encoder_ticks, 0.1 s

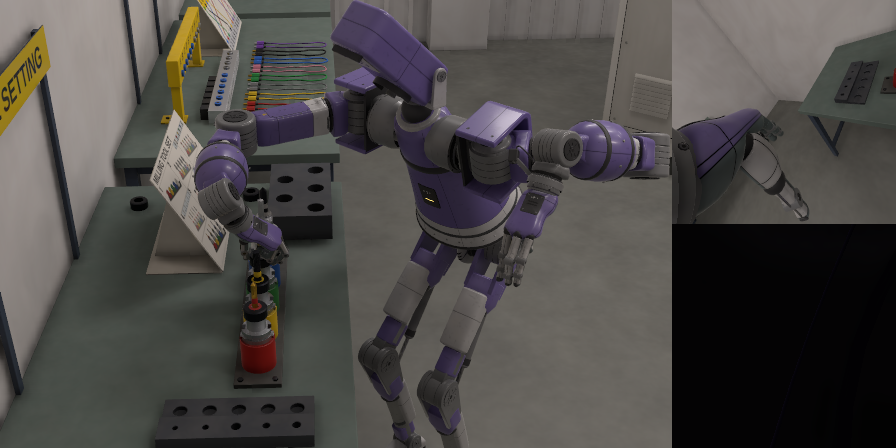R joints 119 30 -92 78 118 -103 -79, 467 -141 155, -11 -36 -93, -72 67 -17, 44, tips 14 18 124, 24 76 125, 6 77 125, -10 40 60. L joints 104 117 -47 128 98 -74 27, 335 429 322, 0 0 -100, -99 -17 0, 96, tips 15 12 123, 21 -106 124, 4 -106 125, -13 -107 122. Torso joints 386. Base. Camera 1569 1148 1217, -62 -60 -50, -69 73 -1
3401,2391,998,2931,3395,874,1150,44,14,18,124,24,76,125,6,77,125,-10,40,60,3227,3382,1510,3502,3158,1211,2351,96,15,12,123,21,-106,124,4,-106,125,-13,-107,122,386,0,0,2048

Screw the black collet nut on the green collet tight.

3403,2431,994,2941,3424,940,1263,30,16,23,124,24,74,125,6,74,125,-10,41,57,3227,3381,1512,3501,3159,1209,2351,96,15,12,123,21,-106,124,4,-106,125,-13,-107,122,385,0,0,2048
